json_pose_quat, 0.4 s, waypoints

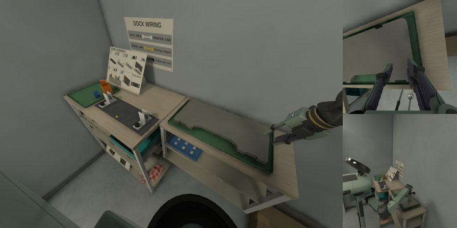R 653 -236 971, 26 20 -94, -35 -89 -29, 36. Base. Head 23 42. Camera 232 32 1348, 68 29 -67, 39 -92 0
{"arm": {"position": [0.653, -0.236, 0.971], "rotation": [0.127, -0.966, 0.195, -0.110], "gripper": 0.036}, "base": [0.000, 0.000, 0.000], "head": [0.405, 0.741]}

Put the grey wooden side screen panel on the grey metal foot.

{"arm": {"position": [0.654, -0.235, 0.970], "rotation": [0.124, -0.967, 0.195, -0.110]}, "base": [0.004, -0.020, 0.006]}
